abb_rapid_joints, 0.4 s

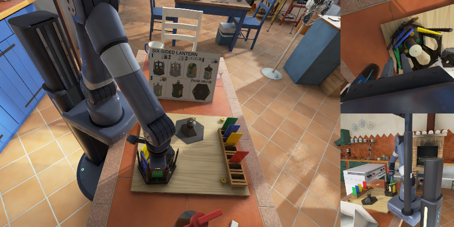R joints 20 26 104 0 51 -50, 408 -126 168, 0 1 -100, -49 87 1, 24. Torso joints 483. Base. Camera 521 -353 748, -24 61 -75, 89 45 8
MoveAbsJ [20.2,25.9,103.8,0.4,50.6,-49.7], vmax, fine, tool0;
g_MoveTo 24.0;
Set_torso [483.3];
Set_base [0.0,0.0,0.0];

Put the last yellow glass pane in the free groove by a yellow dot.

MoveAbsJ [19.5,23.7,102.3,0.4,54.3,-49.0], vmax, fine, tool0;
